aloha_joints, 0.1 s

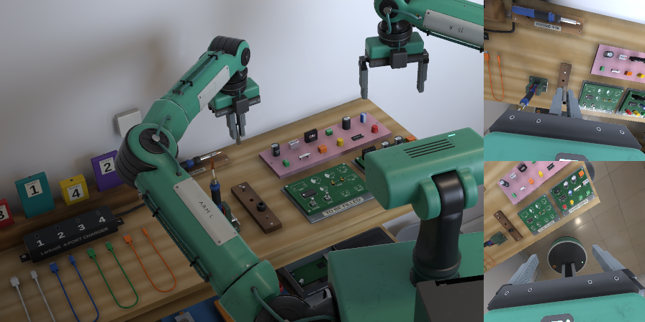R joints 135 17 -108 76 -48 99 -125, 575 -62 334, 0 0 -100, 0 -100 0, 110. L joints 125 33 -120 74 120 -90 54, 682 271 198, 0 0 -100, 36 -93 0, 10. Torso joints 447. Base. Camera -838 337 1283, 79 -4 -61, -11 -99 -8
[2.189, 0.582, -2.100, 1.289, 2.098, -1.570, 0.934, 0.09, 2.356, 0.305, -1.880, 1.328, -0.846, 1.719, -2.182, 1.00, 0.447, 0.000, 0.000, 0.000]

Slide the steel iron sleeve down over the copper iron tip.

[2.258, 0.584, -2.083, 1.256, 2.128, -1.663, 0.916, 0.07, 2.356, 0.306, -1.880, 1.329, -0.846, 1.718, -2.181, 1.00, 0.447, 0.000, 0.000, 0.000]
